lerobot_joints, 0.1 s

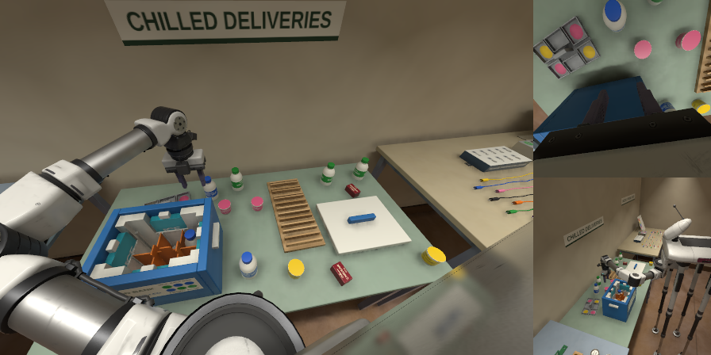R joints -56 102 85 102 76 93 -34, 732 33 223, -2 1 -100, -23 -97 0, 50. Torso joints 604. Base. Camera 246 -32 659, 66 -28 -70, -39 -92 0
{"j1.pos": -56.0, "j2.pos": 102.4, "j3.pos": 85.0, "j4.pos": 102.3, "j5.pos": 76.4, "j6.pos": 93.1, "j7.pos": -34.0, "grip.pos": 46, "t1.pos": 604.1, "forward.pos": 0.0, "left.pos": 0.0, "turn_left.pos": 0.0}

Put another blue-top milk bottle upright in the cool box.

{"j1.pos": -47.9, "j2.pos": 99.9, "j3.pos": 89.4, "j4.pos": 92.2, "j5.pos": 80.1, "j6.pos": 90.8, "j7.pos": -31.3, "grip.pos": 46, "t1.pos": 604.1, "forward.pos": -0.2, "left.pos": 0.0, "turn_left.pos": 0.0}
